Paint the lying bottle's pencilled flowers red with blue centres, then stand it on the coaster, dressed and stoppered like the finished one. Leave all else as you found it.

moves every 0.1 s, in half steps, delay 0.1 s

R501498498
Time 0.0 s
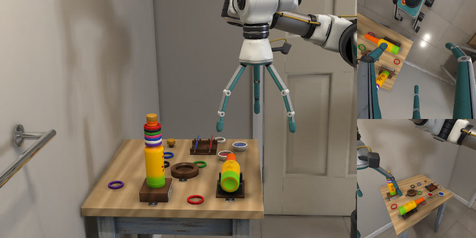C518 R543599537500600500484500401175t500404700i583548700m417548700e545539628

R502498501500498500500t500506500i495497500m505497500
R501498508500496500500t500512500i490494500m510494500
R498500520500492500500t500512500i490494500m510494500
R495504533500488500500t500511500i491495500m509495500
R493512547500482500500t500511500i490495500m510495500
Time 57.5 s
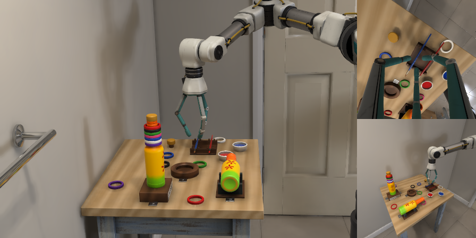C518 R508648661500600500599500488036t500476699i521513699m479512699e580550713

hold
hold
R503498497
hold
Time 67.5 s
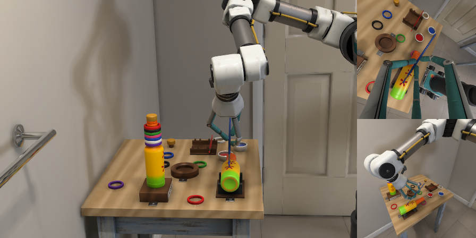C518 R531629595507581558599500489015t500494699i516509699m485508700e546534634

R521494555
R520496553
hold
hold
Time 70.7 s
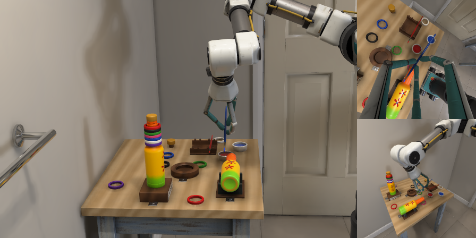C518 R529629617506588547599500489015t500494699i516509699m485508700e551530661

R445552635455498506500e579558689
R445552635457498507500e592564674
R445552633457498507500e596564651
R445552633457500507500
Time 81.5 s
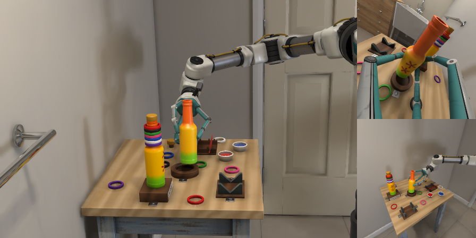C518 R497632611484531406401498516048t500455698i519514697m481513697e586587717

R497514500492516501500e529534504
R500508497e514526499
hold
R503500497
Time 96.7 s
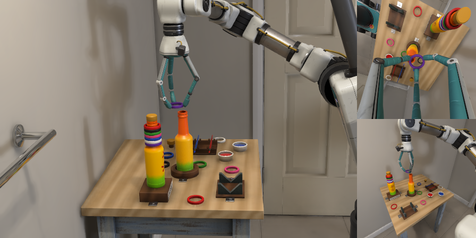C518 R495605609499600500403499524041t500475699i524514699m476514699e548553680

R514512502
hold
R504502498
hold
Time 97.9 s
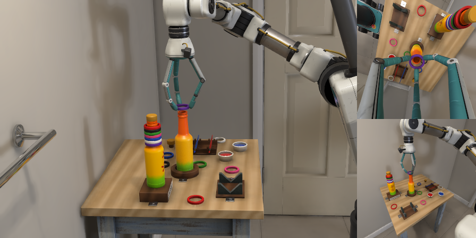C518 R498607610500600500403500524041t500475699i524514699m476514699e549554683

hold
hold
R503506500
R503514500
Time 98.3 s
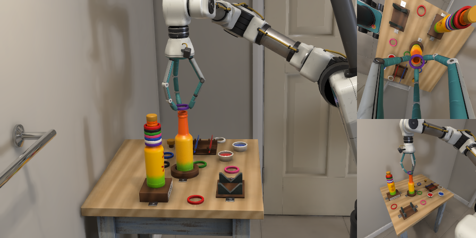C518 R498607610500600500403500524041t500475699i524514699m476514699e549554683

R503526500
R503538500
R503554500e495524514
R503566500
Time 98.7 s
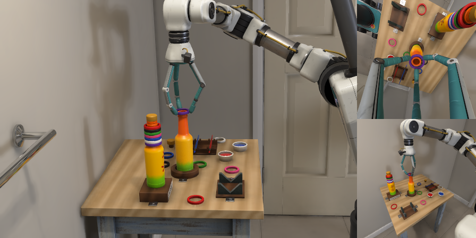C518 R498612610500600500403500524041t500475699i524514699m476514699e549556684

R503572497
R503570497
R503556497
R501538498
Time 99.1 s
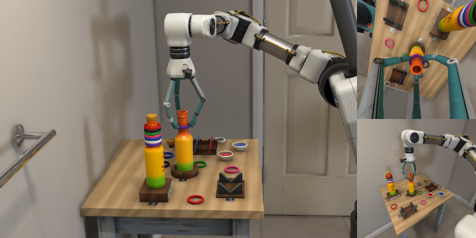C518 R498623610500600500403500524041t500475699i524514699m476514699e548560686

R501522498
hold
hold
hold
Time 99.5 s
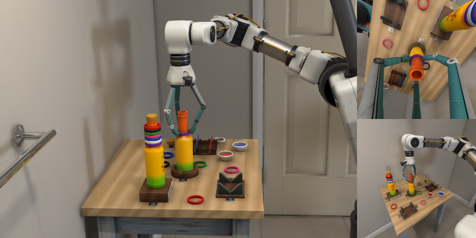C518 R498627610500600500403500524041t500475699i524514699m476514699e547563687

hold
hold
hold
hold
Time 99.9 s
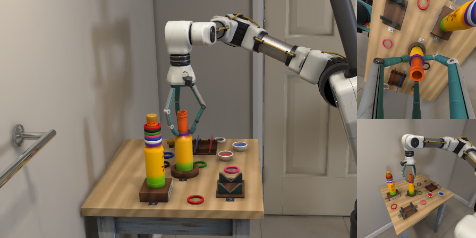C518 R498627610500600500403500524041t500475699i524514699m476514699e547563687

hold
Rt500505499i492496498m508496498
R501496498t500499500i500500501m500500501
Ri501500500m499500500
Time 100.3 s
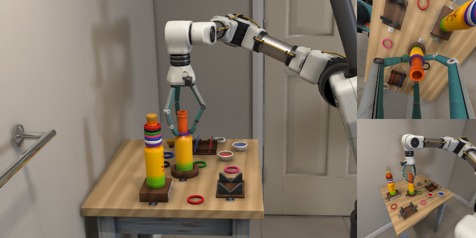C518 R498627610500600500403500524041t500474699i524514699m476514699e547563687

Rt500499500i501501500m499501500
Rt500498500i501501499m499501499
Rt500497500i502501500m498501500
Rt500492500i506503500m494503500
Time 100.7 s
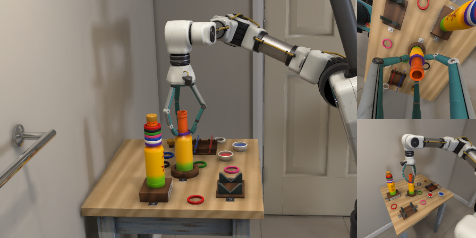C518 R498627610500600500403500524046t500472699i526515699m474515699e547563687

hold
hold
hold
R503490497t500499500
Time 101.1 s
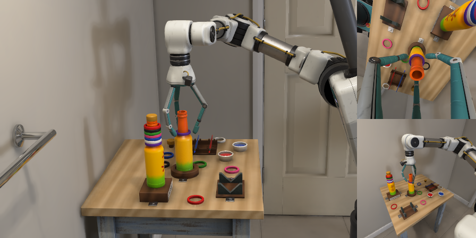C518 R498627610500600500403500524059t500464699i531518699m469518699e547563687

R503478497
R503452497
R501420498e511464488
R501388498
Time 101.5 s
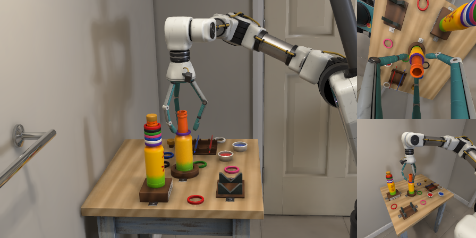C518 R498623610500600500403500525059t500464699i531518699m469518699e547562687

R503362497500496500500
R512368516500488500500e522448487
R526398552501478498500e548450524
R543450591500472500500e562474565
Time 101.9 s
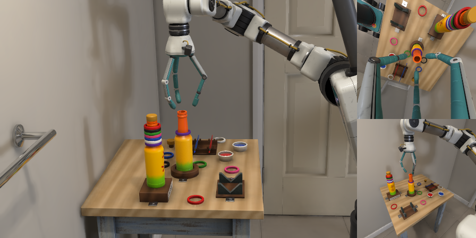C518 R498603611500600500402500521060t500464699i531518699m469518699e550553684

R556504615500472500500
R562550624500476500500
R559580627501478498500
R558590625501478498500
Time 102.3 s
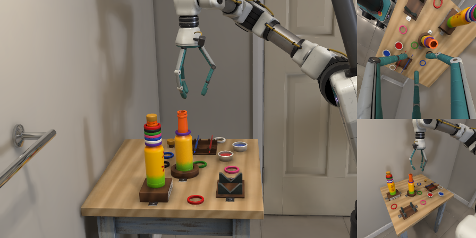C518 R506604629500600500400500507060t500464699i531518699m469518699e561552697

R559590624501478498500e584580608
R560590622501478498500e589578602
R559590624501480498500e598578594
R560590622500480500500e605582584
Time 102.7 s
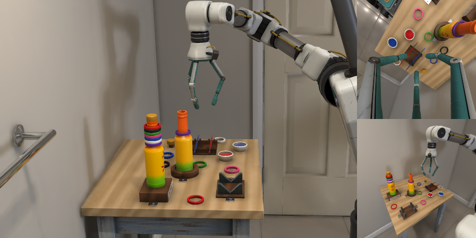C518 R515618650500600500400500495060t500464699i531518699m469518699e573564715

R562590624500480500500e613584578
R561590625502480501500e618580566
R561590625503480500500
R557590617503480500500
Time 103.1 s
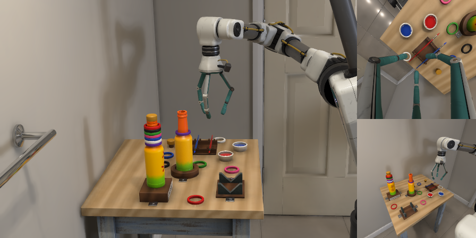C518 R524633670500600499401500484060t500464699i531518699m469518699e591577728

R551588603501482498500
R538578578501486498500
R524560548
R513540522
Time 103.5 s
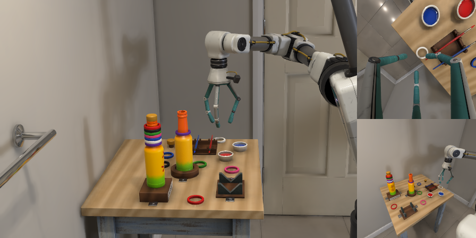C518 R532647687500600499403500474060t500464699i531518699m469518699e608588734

R505522507502498501500
R502510501
R501502498
hold
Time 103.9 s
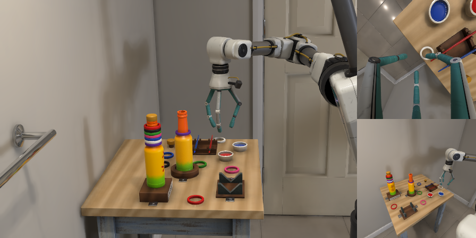C518 R532652689500600500404500473060t500464699i531518699m469518699e611590735

hold
hold
R501506498
R500514497
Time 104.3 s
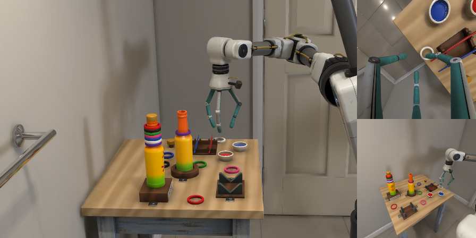C518 R532652689500600500404500473060t500464699i531518699m469518699e611590735

R500530497
R500538497
R500538497
R503530497
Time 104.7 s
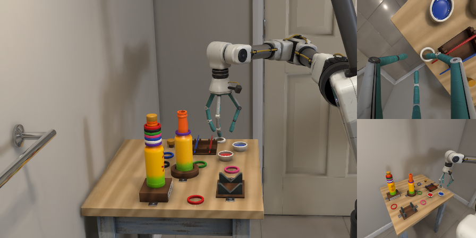C518 R532657689500600500404500473060t500464699i531518699m469518699e611591735

R510518495
R516508490
R527500487
R533498484
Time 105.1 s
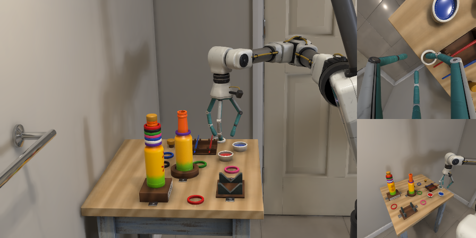C518 R533660688500600500404500473060t500464699i531518699m469518699e612593735

R534498482
R530498484
R521498489
hold
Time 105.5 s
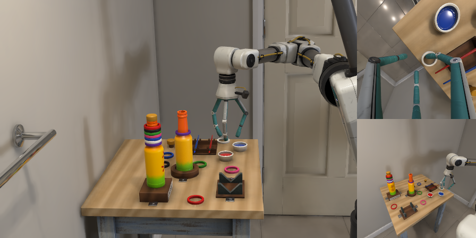C518 R538660686500600500404500473060t500464699i531518699m469518699e615593736

Ri501499501
hold
hold
R501484498
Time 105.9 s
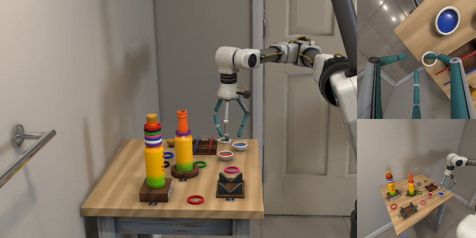C518 R539660686500600500404500473059t500464699i531518700m469518699e616593736

R497470497
R472450502e470482495
R449440500e448474492
R458444472e443468490
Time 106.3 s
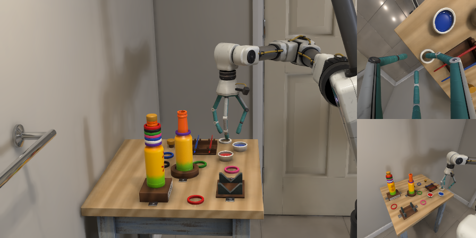C518 R537655686500600500404500473060t500464699i532518700m469518699e615592736

R488458438i499501499
R511482435
R517502454
R509514478
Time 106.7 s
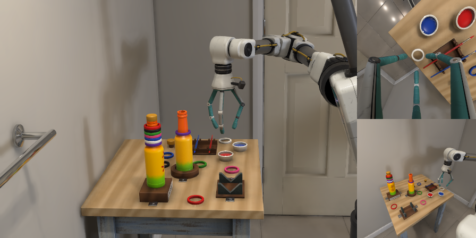C518 R534650678500600500404500473059t500464699i531518699m469518699e607588734

R504514490
hold
hold
hold
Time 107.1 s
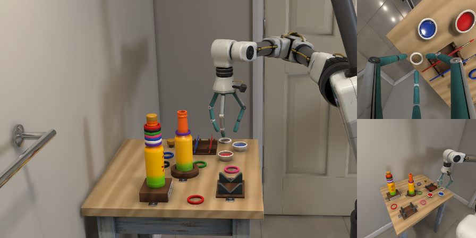C518 R535652677500600500404500473060t500464699i531518699m469518699e606588734

hold
R501504498t500502500i499499500m501499500
R501514498t500503500i496497500m505497500
R500528500t500501500i499499500m501499500
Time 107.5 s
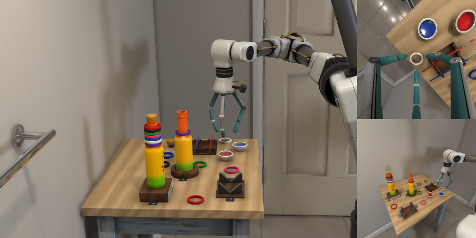C518 R535653677500600500404500473058t500465699i531518699m469518699e606588734

R500538500t500503499i496497499m504498499
R498536499t500500501i501501500m499501500
R500530497t500499501
Ri502501501
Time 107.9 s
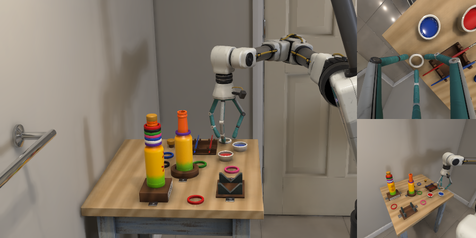C518 R535658677500600500404500473053t500466699i528516699m472516699e606590734

R501508498
hold
hold
hold
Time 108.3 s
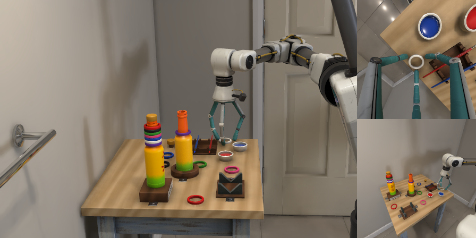C518 R535660677500600500404500473055t500466700i530517699m471517699e606591734

Rt500506500i496498500m504497500
hold
Ri496498500m504498500
Rt500506500i496497500m504498500
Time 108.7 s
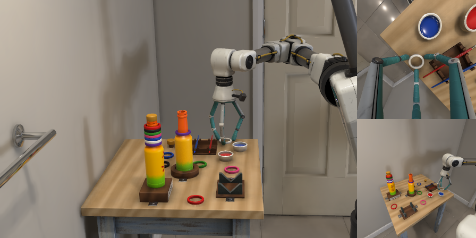C518 R535660677500600500404500473048t500470700i527516699m474514699e606591734

Ri496497500m504498500
Rt500501500i499500500m504498500
Rt500505498i494497498m505497498
Rt500510497i488493497m511494497
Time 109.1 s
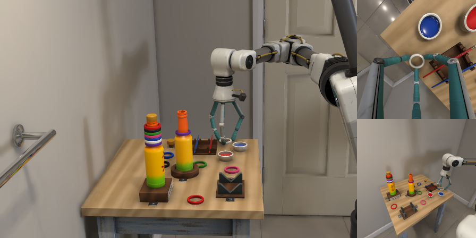C518 R535660677500600500404500473044t500472700i526515700m476514700e606591734

Rt500514496i483490495m516491495
Rt500512497
R501492498
R501478498
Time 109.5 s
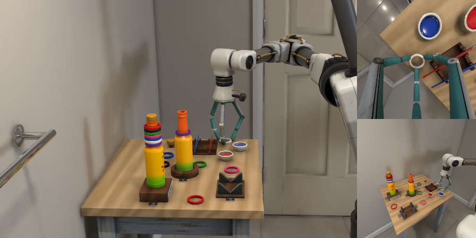C518 R535660677500600500404500473041t500474699i526515699m478513699e606591734

R499454489
R495424469
R491400444e451452483
R485382420e430434473
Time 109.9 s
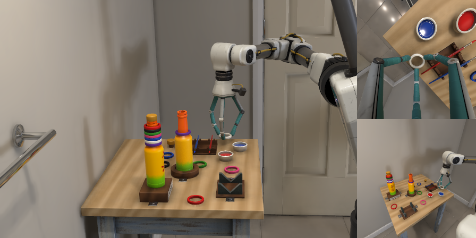C518 R534653675500600500404500473041t500474699i525515699m478513699e605589734

R483372405
R482368396
R482368393
R480368392
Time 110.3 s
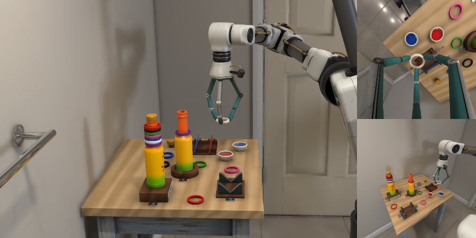C518 R531633661499600500404500473041t500474699i525515699m478513699e593578729

R474370390e416410429
R464378386
R447396382
R428418379
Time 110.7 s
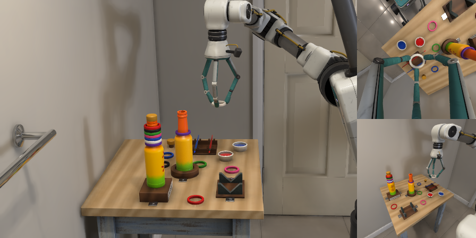C518 R526613643500600500404500473041t500474699i525515699m478513699e579564718

R411444377e399452390
R394468378e401466386
R389486384e405480384
R393496395e418490393
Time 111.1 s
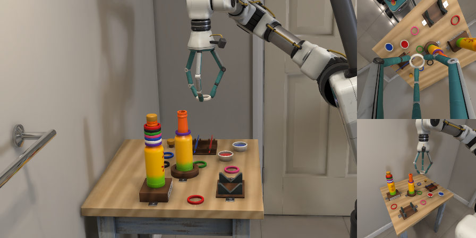C518 R512605624501600500404501473041t500474699i525515699m478513699e563554700

R414504416e435502414
R443512444i483489495m515493495
R470516468
R486512485
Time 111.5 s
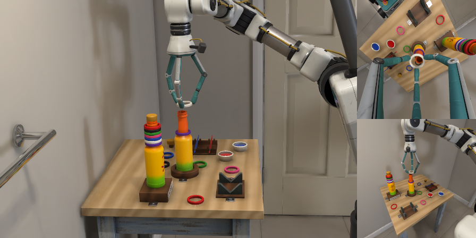C518 R499606611501600501404501473041t500474699i526515699m478513699e551552684

R495506493
hold
hold
hold
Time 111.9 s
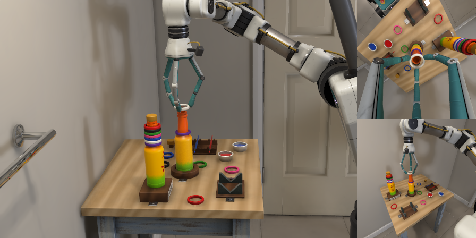C518 R497607610500600500404500473041t500474699i526515699m479514699e550553683

hold
R503502500
R504510501
R504522501
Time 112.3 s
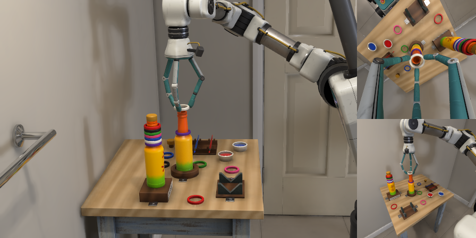C518 R497607610500600500404500473041t500474699i526515699m479514699e550553683

R504534501
R503548500
R501560498
R501564498i483490495m514492496
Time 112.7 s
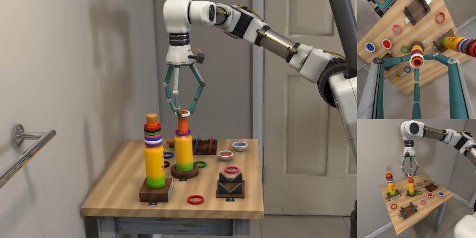C518 R498613611500600500404500473041t500474699i526515699m479514699e549556685

R503562497e494528513
R503548497
R503534497
hold
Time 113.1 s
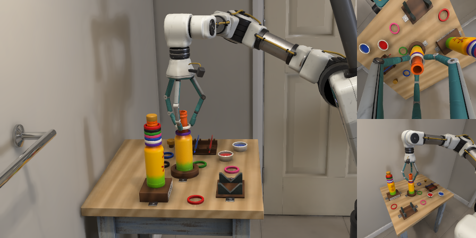C518 R498623611500600500404500473041t500474699i526515699m479513699e548560687

hold
hold
R503498497
hold
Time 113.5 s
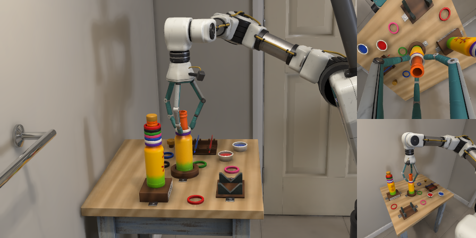C518 R498625611500600500404500473041t500474699i526515699m479513699e548561687

hold
Rt500505499i491495498m507496498
R501496498t500499500i500500501m500500501
Ri501500500m499500500
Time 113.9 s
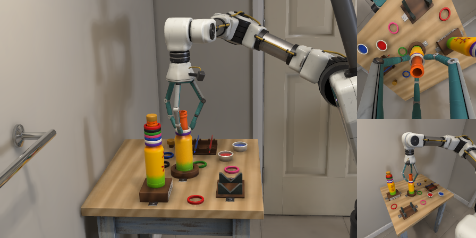C518 R498625611500600500404500473042t500473699i526515699m478514699e548561687

Rt500499500i501501500m499501500
Rt500498500i501501499m499501499
Rt500497500i502501500m498501500
Rt500493500i505503500m493503500
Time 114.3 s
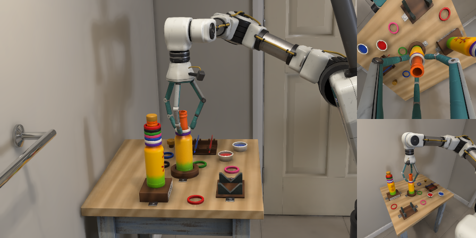C518 R497625611500600500404500473047t500471699i528516699m476515699e548561687

Ri504502500
Rt500496500i502501500
Rm498501500
R503492497
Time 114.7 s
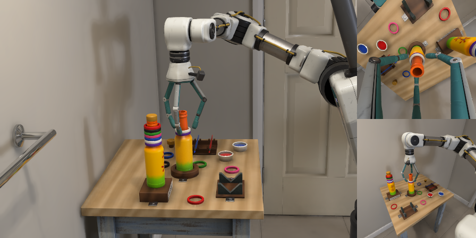C518 R497625611500600500404500473059t500464699i532518699m470518699e548561687

R503480497
R503454497
R503424497
R498396509
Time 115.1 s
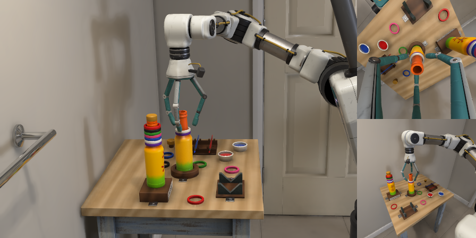C518 R498621611500600500404500473059t500464699i532518699m469518699e548560687

R492376525500504500500e518456489
R479398554500508500500e520464502
R467452583500512500500
R462522597500512500500
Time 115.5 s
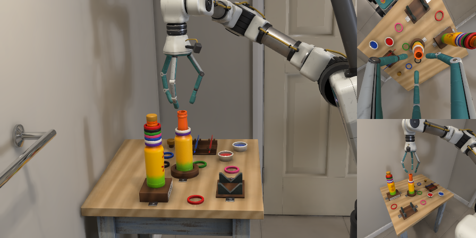C518 R495604616500600500403500475059t500464699i532518699m469518699e551554685

R462582597501512498500
R466618587501512498500
R471634578503512500500e506574556
R472638571502512501500e508574552
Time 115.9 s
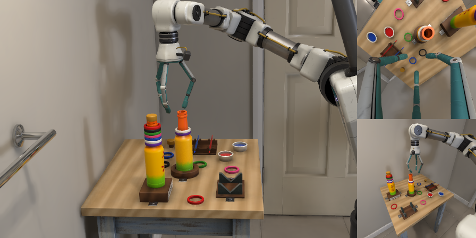C518 R489616631501600500402501482059t500464699i532518699m469518699e553560693

R475640571502510501500e509572548
R476636564502510501500e508572542
R480628557502508501500e507568535
R484606542e504556525
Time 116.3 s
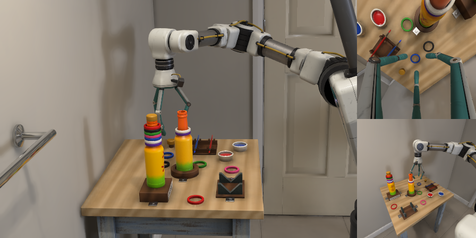C518 R485638643501600500401501488059t500464699i532518699m469518699e554571701

R492576525500504500500
R496546510
R502522501
R501510498
